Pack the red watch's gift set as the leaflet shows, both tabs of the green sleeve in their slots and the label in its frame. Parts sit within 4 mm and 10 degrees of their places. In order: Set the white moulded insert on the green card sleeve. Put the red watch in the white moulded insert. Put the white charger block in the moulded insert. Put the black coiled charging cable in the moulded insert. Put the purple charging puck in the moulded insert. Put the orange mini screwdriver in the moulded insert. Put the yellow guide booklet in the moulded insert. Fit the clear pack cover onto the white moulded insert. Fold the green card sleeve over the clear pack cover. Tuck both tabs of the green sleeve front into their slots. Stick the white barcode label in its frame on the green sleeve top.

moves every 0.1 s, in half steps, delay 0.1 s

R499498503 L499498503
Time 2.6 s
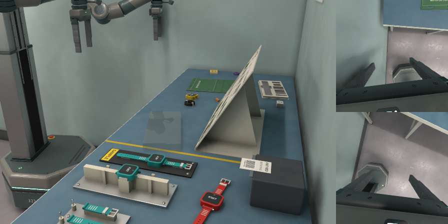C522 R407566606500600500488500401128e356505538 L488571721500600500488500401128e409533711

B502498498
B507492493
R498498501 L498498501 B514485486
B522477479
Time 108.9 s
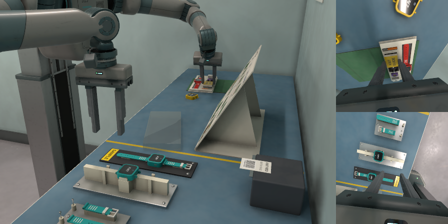C522 R462587431499600500403499526057e387518392 L553610619512589545403501525043e528528669

L497506504
L497504504
L497502504
L495502504501500502500
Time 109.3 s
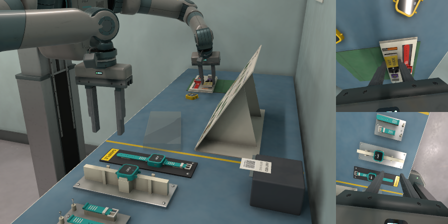C522 R462586431500600500403499526057e386518392 L552611619517590540404507525043e526529673

L497502504504500503500
L498504501508500507500
L500504500512500510510
L501504497
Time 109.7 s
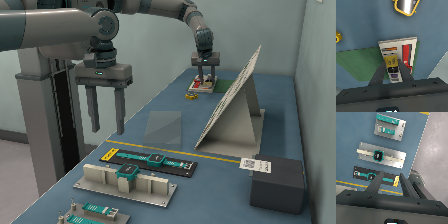C522 R462587431500600500403499526057e387518392 L552612620515590541403505525043e526529672

L500502500506500504500
hold
L498496501
L498486501
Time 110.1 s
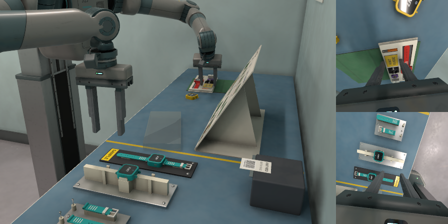C522 R462587431499600500403499526057e387518392 L552612619512588545403500525053e528530669

L500474500
L500458500
L498446501
L496448502
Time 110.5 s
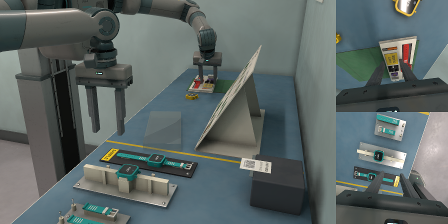C522 R462587431499600500403499526057e387518392 L553609619513588545403501526053e528528669

L498460501
L499476503
hold
hold
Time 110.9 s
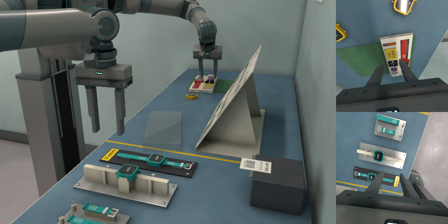C522 R462587431499600500403499526057e387518392 L552602619513588545403501526053e528525670

L498498501
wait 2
L492476488496498502540e508472494
L483454470492496502540e514458487
L464444431488494503540e531440463
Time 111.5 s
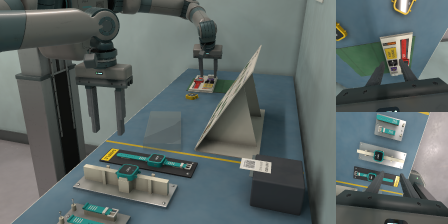C522 R462587431499600500403499526057e387518392 L552601619512588545403500525064e528525670

L444452394487494504535e546450429
L432468364485494505500e558450399
L424484352484494503500e557468388
L422494349482492504500e552488377
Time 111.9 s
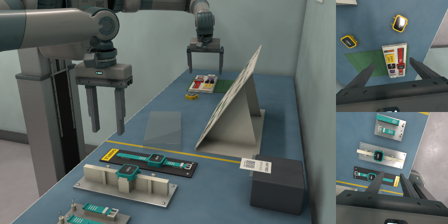C522 R462586431499600500403499526057e387518392 L545593604510592539403501522128e535516661

L420498348482492504500e545508378
L420498348480492505500e538514373
L419498346480492505500
L419500346478492506500
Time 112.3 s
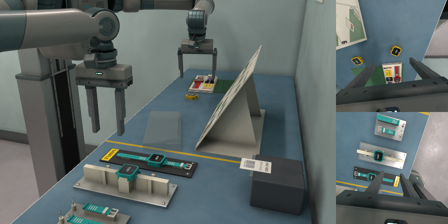C522 R462587431499600500403499526057e387518392 L533593579507595531402501518128e543515641

L421500345478492504500
L421500347479492503500
L421500347479492503500
L420498348479492503500
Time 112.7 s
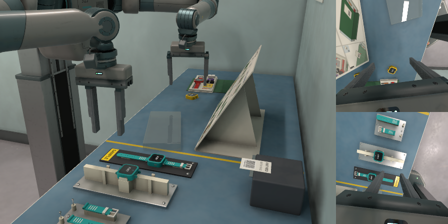C522 R462587431499600500403499526057e387518392 L521593554503598520401501514128e547518620

L421500347479492503500e490518365
L420506348481492502500
L424516352481492502500
L432542373483494502500
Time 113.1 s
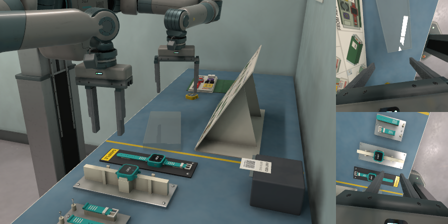C522 R462587431499600500403499526057e387518392 L508593528501599510400500509128e546522597

L447564399485494501500
L465574437487496500500
L483564468
L494544492
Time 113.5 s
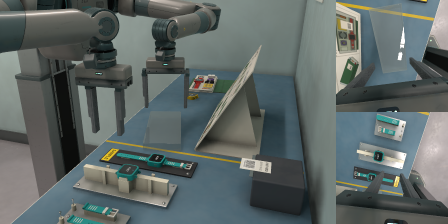C522 R462587431499600500403499526057e387518392 L499602510500600502400500505128e541530581

L498524501
hold
hold
hold
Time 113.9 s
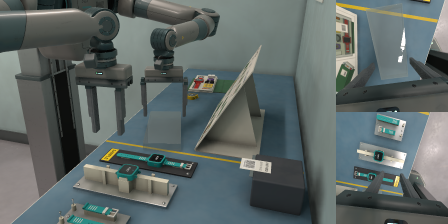C522 R462587431500600500403499526057e387518392 L498607508501600500400501505128e540534581

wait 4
L500498504
hold
hold
hold
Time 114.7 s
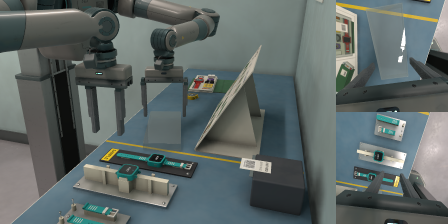C522 R462587431500600500403499526057e387518392 L498608509501600500400501505128e541534582

hold
L496510502
L496522502501502502500
L496538502
L499544503
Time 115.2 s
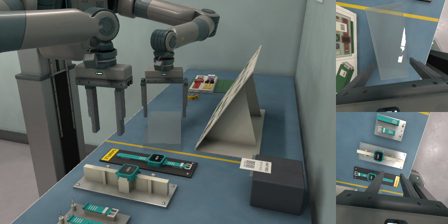C522 R462587431500600500403499526057e387518392 L498609509500600500400500505128e540535582

L499538503
L499524503498500501496
L499512503
L499504503499500498496
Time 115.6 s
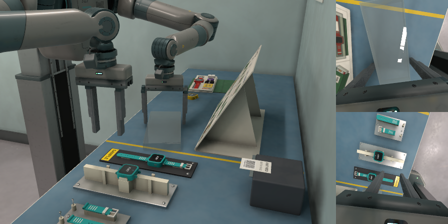C522 R462587431499600500403499526057e387518392 L498615509500600500400500506124e539539582

hold
L498498501500500500496
hold
L499498503500500500496
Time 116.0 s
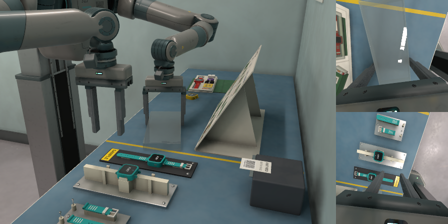C522 R462587431500600500403499526057e387518392 L498616509500600500400500506117e539539582

hold
L499498503
L499492503
L499484503
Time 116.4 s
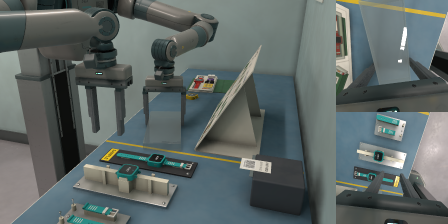C522 R462587431499600500403499526057e387518392 L498616509500600500400500506117e539539582

L498472501
L498462501
L498460501
L499466503
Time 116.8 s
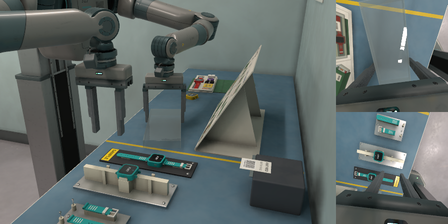C522 R462587431499600500403499526057e387518392 L498613509500600500400500506117e540537582

L499478503
hold
hold
hold
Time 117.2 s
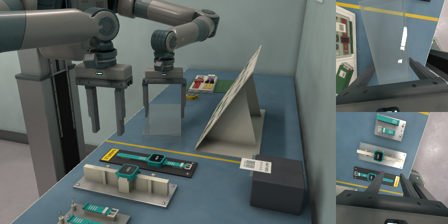C522 R462587431500600500403499526057e387518392 L498609509500600500400500506117e540535582

L503472510
L508444525498502501500
L523420560498504501500e527440560
L535416596e532438598
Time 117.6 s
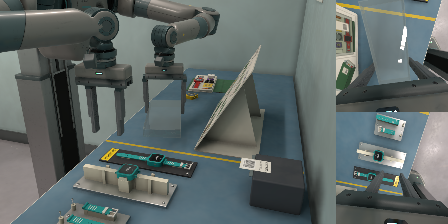C522 R462587431500600500403499526057e387518392 L499604510500600500400500506117e541533583

L549432629500504500500e531444632
L556456648500506500500
L562478659502506499500
L562490661503506501500
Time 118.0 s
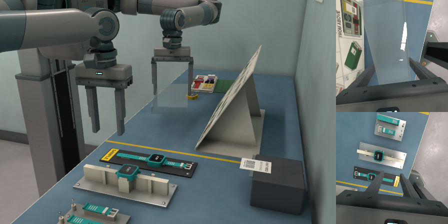C522 R462587431500600500403499526057e387518392 L507593530500600499400500509117e546524602

L561496664503506501500
L561498664503506501500
L561500664500506500500
L563500663500506500500
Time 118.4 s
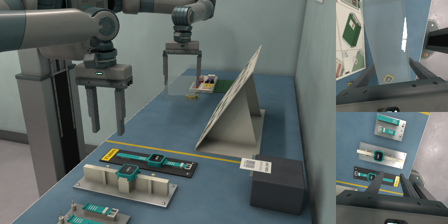C522 R462587431500600501403499526057e386518392 L517593557499600500401499513117e544522633

L563500663502506499500e427480680
L563498663502506499500e415474672
L561498664502506499500
L561498664500506500500
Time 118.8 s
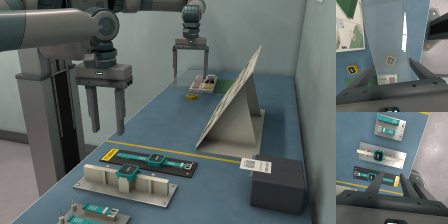C522 R462587431500600500403499526057e386518392 L527593583499600500401499517117e533519664

L561498664500506500500
L562498661501506497500
L562498661501506497500
L562500661501506497500
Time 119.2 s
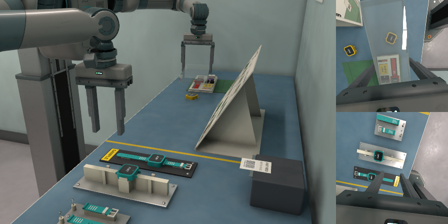C522 R462587431500600500403499526057e386518392 L537593609499600499402499520117e515516688

L562504661502506499500
L561514657502506499500
L553538641
L543562617502504499500
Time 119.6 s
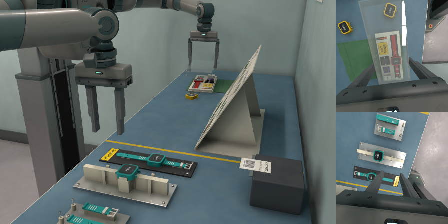C522 R462587431500600500403499526057e387518392 L548594635499600499403499523117e498515701

L529572577501504497500
L516568541
L506550517
L500536504
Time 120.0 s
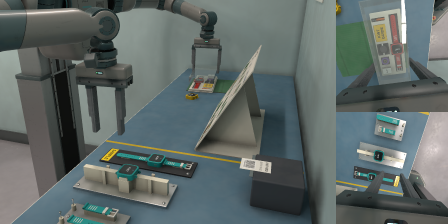C522 R462586432499600500403499526057e387518392 L553605648500600500403500525117e493516704

L498522501
L497514499
hold
L497502499
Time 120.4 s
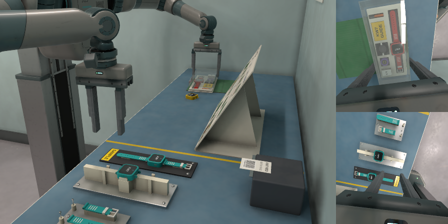C522 R462587432499600500403499526057e387518392 L553610648500600500403500525117e493517704

L497500499
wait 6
L499498498
hold
hold
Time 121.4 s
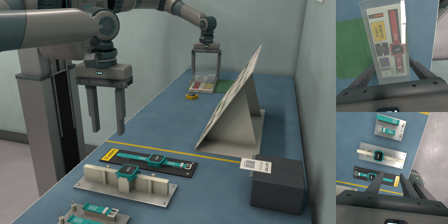C522 R462587432499600500403499526057e387518392 L552610648500600500403500525117e494517704

hold
L499500498495502503500
L499502498490502503500
L499506498
L499510498
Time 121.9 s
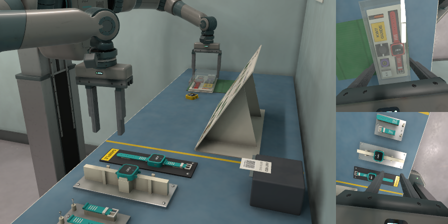C522 R462587431499600500403499526057e387518392 L553610647499600498403500526117e494517704

L497514499
L497514499
hold
L498504496e511496495
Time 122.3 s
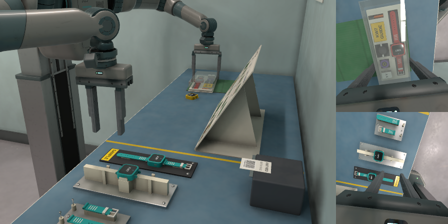C522 R462587432499600500403499526057e387518392 L553613647499600496403500526117e494517704

L498502496504500500500
L498502496508500498500
L498502496
L497504499505500497510
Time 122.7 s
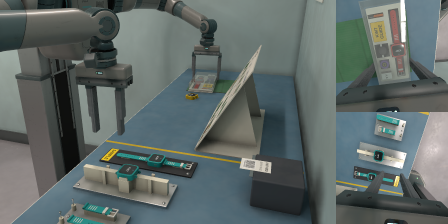C522 R462586432499600500403499526057e387518392 L553614647499600498403500526117e495517703

hold
L496498502
L498486501
L498474501
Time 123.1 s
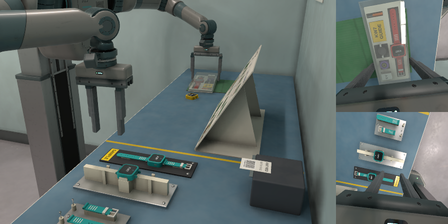C522 R462587432499600500403499526057e387518392 L552614647500600500403500526127e496517703

L500456500
L498446501
L498448501
L497460499
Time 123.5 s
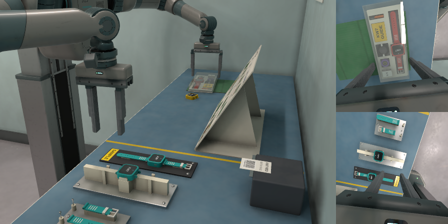C522 R462587431499600500403499526057e387518392 L553609647500600500403500526127e494516704

L498476501
hold
L498496501
hold
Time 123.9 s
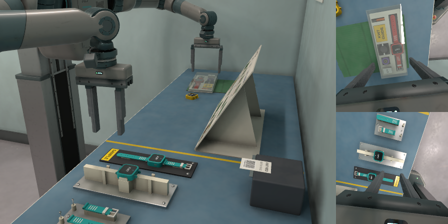C522 R462587431499600500403499526057e387518392 L553604647500600500403500526127e493515704

hold
L504476494500484500460
L515456486500466500460
L542440462500446500460
L570438437500436500475
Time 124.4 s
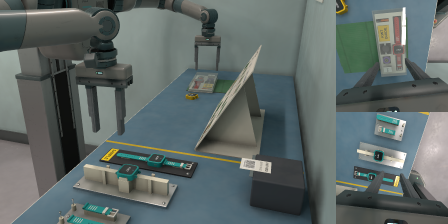C522 R462586432499600500403499526057e387518392 L554600646500600500401500516085e494515704

L593454417500430500500
L607472404500426500500e611500413
L613488399500422500500e617504397
L615494398500418500500e611500390
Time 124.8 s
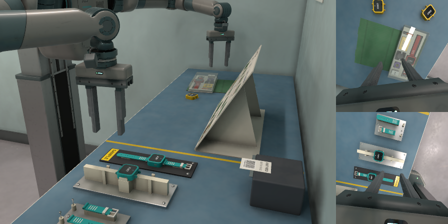C522 R462587431499600500403499526057e387518392 L569593633500600500403499476070e507515695

L615498398500416500500
L615496398501416497500
L615492398501418497500
L612488401501420497500
